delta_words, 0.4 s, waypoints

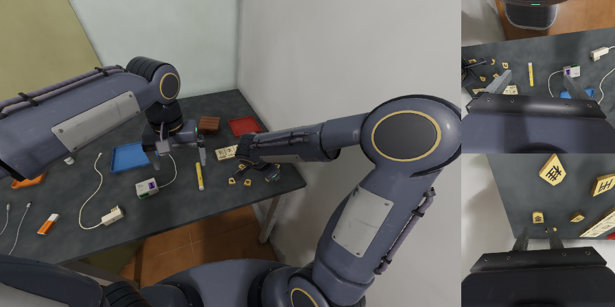R 154 545 393, 46 85 26, -50 0 87, 37. L -133 372 303, 0 100 0, -99 0 -12, 110. Camera 581, 0 74 67, 100 0 0

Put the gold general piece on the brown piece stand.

R right 4 down 19 away 3 tipaway 0 L right 0
